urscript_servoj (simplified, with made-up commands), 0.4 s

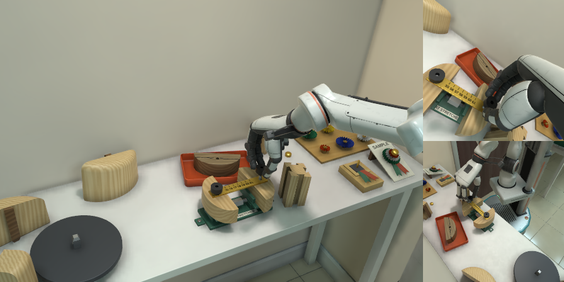R joints -35 -16 120 -25 46 10, 464 269 937, 1 0 -100, 94 35 1, 22, tips 21 45 176, 34 89 178, 9 89 178, -14 59 80, -31 59 73. Torso joints 319. Base. Camera -463 561 1681, 81 -13 -57, -11 -99 6
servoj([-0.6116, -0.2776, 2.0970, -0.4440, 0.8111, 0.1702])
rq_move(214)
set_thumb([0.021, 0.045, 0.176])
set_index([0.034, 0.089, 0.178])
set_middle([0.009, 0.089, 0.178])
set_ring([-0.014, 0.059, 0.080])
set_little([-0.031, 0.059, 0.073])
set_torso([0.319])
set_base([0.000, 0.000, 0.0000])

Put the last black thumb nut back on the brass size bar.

servoj([-0.6126, -0.2737, 2.0981, -0.4443, 0.8106, 0.1716])
rq_move(242)
set_thumb([0.023, 0.067, 0.170])
set_index([0.032, 0.079, 0.175])
set_middle([0.009, 0.078, 0.174])
set_ring([-0.015, 0.060, 0.079])
set_little([-0.030, 0.059, 0.073])
set_base([0.000, 0.000, -0.0001])
